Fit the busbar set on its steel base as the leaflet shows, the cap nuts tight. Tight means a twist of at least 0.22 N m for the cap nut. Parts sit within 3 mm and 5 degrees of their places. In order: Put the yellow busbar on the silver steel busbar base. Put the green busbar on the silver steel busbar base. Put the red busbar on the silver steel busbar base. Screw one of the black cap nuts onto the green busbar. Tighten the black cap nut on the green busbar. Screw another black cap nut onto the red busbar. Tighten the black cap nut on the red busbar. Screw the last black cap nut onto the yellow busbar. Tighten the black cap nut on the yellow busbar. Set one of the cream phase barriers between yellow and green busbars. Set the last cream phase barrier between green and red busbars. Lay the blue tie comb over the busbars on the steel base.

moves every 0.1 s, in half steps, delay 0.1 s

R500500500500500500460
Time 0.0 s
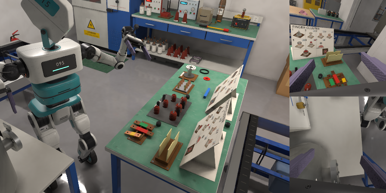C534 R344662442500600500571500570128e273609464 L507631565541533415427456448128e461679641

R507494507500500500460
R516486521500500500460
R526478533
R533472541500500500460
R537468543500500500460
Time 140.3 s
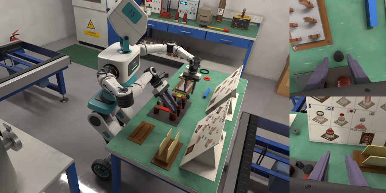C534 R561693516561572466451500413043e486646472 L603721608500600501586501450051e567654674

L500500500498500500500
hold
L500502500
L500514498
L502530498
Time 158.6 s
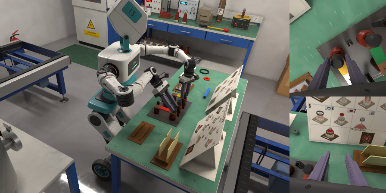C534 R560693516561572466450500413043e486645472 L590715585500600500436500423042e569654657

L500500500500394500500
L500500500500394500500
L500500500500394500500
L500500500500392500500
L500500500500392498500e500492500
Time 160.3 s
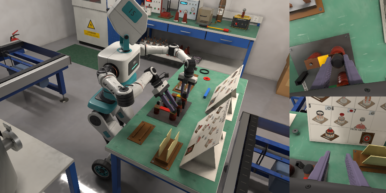C534 R560693516561572466450500413043e486645472 L590715585500600500583500445033e569653657

L500500500500544500500
L500500500500584500500
L500500500500604502500
L500500500500606500500
L500500500500606500500
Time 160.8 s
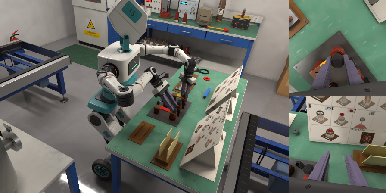C534 R560693516561572466450500413043e486645472 L590715585500600500535500406033e569654657

L500500500500608502500
L500500500500608500500
L500500498502606500500
L500500498502606500500
L500500498500608500500
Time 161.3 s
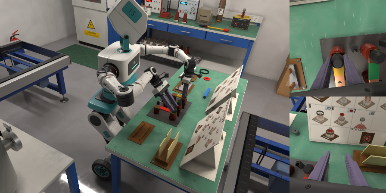C534 R560693516561572466450500413043e486645472 L590715585500600500440500420033e569654657

L500500498500608500500
L500500498500608500500
L500500498500608500500
L498500498500608500500
L498500498500606500500
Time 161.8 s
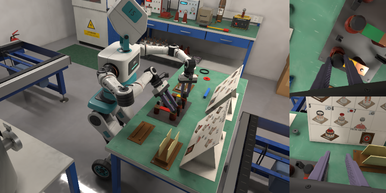C534 R560693516561572466450500413043e486645472 L590715585500600500400500509033e569654657

L498500498500606500500
L498500498500608500500
L498500498500608500500
L498500498500608500500
L496500497500608500500
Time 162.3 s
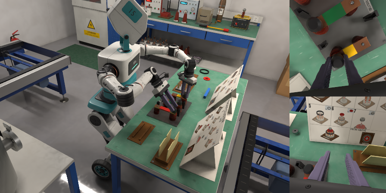C534 R560693516561572466450500413043e486645472 L590715585500600500454500589033e569655657

L496500497500608500500
L496500499502608500500
L496500499502608500500
L496500499502606500500
L498500500502606500500
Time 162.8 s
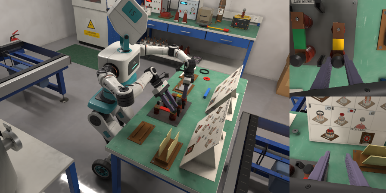C534 R561693516561572466450500413043e486645472 L590715585500600500551500586033e569655657

L498500500502600500500
L498500500502564500500
hold
hold
hold
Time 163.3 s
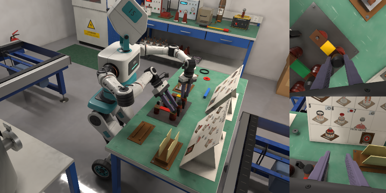C534 R560693516561572466450500413043e486645472 L590715585500600499590500544033e569655657

L498500502502500500510
L498500502502500500509
hold
hold
L500500500500500500500
hold
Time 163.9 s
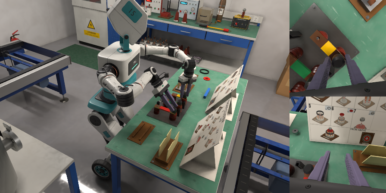C534 R560693516561572466450500413043e486645472 L590715585500600500590500544042e569655657

L500500500500476500500
L502500500500432500500e500494498
L502500500500404500500
L500500500500394500500
L498500500500392500500
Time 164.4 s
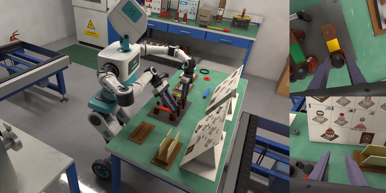C534 R560693516561572466450500413043e486645472 L590715585500600500546500589042e569654657

L500498500500394500500
L500498500500394500500
L500500500500394500500
L500502500500394500500
L500500500500392500500
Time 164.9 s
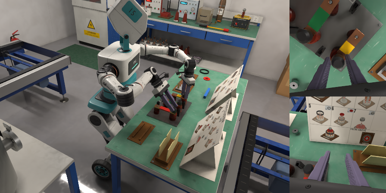C534 R560693516561572466450500413043e486645472 L590715585500600500450500587042e569655657

L500500500500392500500
Re500502500 L500500500500394498500e500492500
L500500500500394498500
L500498500500392500500
L500500500500392500500
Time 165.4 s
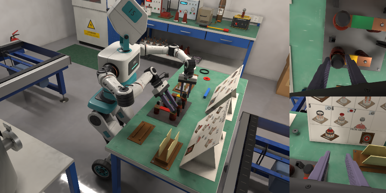C534 R560693516561572466450500413043e486645472 L590715585500600500400500504042e569654657

L500500500500394500500
L498500500500394500500
L500500500500394500500
L500500500500394498500
L500500500500392498500
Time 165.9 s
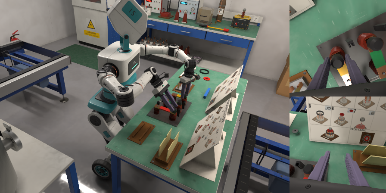C534 R560693516561572466450500413043e486645472 L590715585500600500443500418042e569654657

L500500500500392500500
L500500500500394500500
L500500500500394500500
L500500500500394498500e500494500
L500500500500392498500
